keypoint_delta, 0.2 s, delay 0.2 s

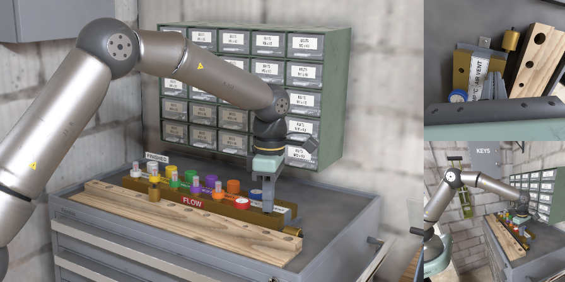R 119 446 1037, 1 100 0, -30 0 -95, 1. Camera 493, 0 28 96, 100 0 0

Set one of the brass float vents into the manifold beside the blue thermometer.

R500500500511500498487500502
